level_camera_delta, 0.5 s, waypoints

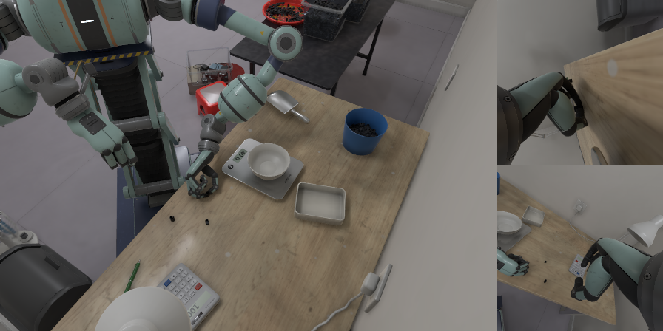R -290 582 471, 0 100 0, 80 0 -60, 14, tips 17 26 106, 17 68 108, 6 43 74, -10 40 66. L -133 861 550, 41 53 -75, 88 0 48, 1, tips 17 -34 106, 19 -56 108, 7 -44 64, -10 -42 57. Camera 866, -1 79 61, 100 1 0

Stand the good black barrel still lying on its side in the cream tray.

R500499501499500501500t500499500i500500500m500500500r500500500 L502497497500500500499t500497498i501504498m500500500r500500500
